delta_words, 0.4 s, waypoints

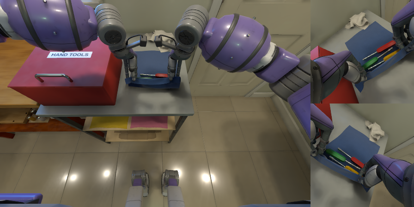R 68 390 334, -5 93 -37, 1 37 93, 0, tips 18 43 122, 22 58 125, 4 55 125, -12 50 122. L -91 390 337, 3 93 -37, -2 -37 -93, 0, tips 16 -38 125, 21 -51 126, 8 -49 127, -13 -47 121. Base. Head 0 62. Camera 1315, 0 88 47, 100 0 0

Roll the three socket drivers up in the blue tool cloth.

R down 5 away 14 tipnear 2t501522488i498481492m501492496r500500500 L down 5 away 15 tipnear 2t503467484i499520491m497511494r500500500
